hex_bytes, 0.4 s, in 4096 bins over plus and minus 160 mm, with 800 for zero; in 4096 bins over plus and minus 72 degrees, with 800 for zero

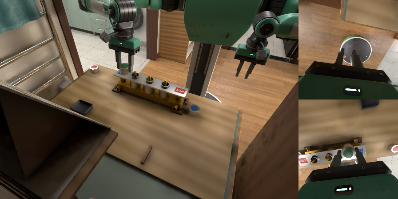R -94 405 602, -4 99 -10, -90 0 44, 43. L 399 442 609, 0 100 0, -90 0 43, 26. Camera 560, 1 70 72, 100 -1 0

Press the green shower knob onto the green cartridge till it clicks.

67C6D27EB800800800B248017FA802800800800C30
